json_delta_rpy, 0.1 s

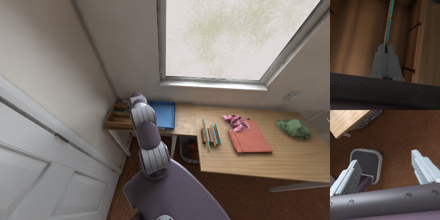R 244 -313 333, 36 14 -92, 30 -95 -2, 94. L 172 761 71, -39 44 -81, 75 67 0, 3. Base. Head 47 50. Camera -7 58 843, 44 47 -76, 73 -69 0

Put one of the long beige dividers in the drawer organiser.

{"left": {"position": {"x": 0.0, "y": -1.0, "z": 0.1}, "rotation": {"roll": -0.3, "pitch": -0.1, "yaw": 0.1}, "grip": 0.19}}
